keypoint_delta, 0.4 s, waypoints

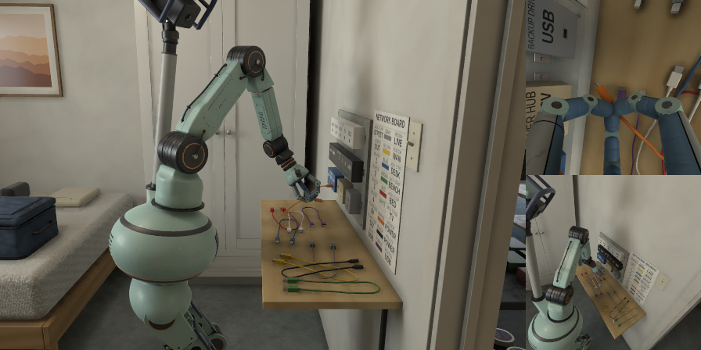R 196 432 1438, 58 78 -24, -71 63 33, 1, tips 0 -10 131, 9 3 133, -6 1 134. Base. Camera 1344, 0 23 97, 100 -1 0

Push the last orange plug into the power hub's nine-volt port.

R511501537522491575513498559t500511493i481491484m519492483 B500500500
